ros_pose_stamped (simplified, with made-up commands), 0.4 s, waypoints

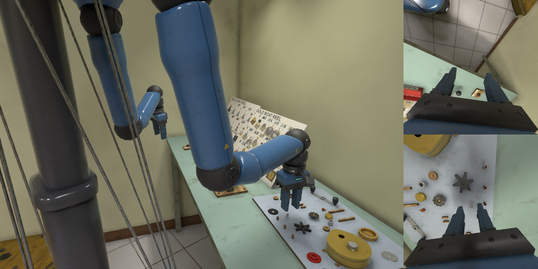R 475 -210 64, 0 0 -100, -94 34 0, 31. L 390 504 163, 11 10 -99, 2 99 10, 64. Base. Camera -166 -581 527, 58 76 -30, 79 -61 -3
right_pose: {position: {x: 0.4748, y: -0.2104, z: 0.0638}, orientation: {x: -0.574, y: 0.819, z: 0.001, w: 0.000}}
right_gripper: {position: 0.0309}
left_pose: {position: {x: 0.3895, y: 0.5042, z: 0.1631}, orientation: {x: 0.014, y: 0.997, z: 0.051, w: 0.052}}
left_gripper: {position: 0.0642}
base: {forward: 0.0000, left: 0.0000, turn_left: 0.000}

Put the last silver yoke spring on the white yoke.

right_pose: {position: {x: 0.4742, y: -0.2102, z: 0.0311}, orientation: {x: -0.574, y: 0.819, z: 0.001, w: 0.000}}
right_gripper: {position: 0.0155}
left_pose: {position: {x: 0.3896, y: 0.5042, z: 0.1630}, orientation: {x: 0.014, y: 0.997, z: 0.051, w: 0.052}}
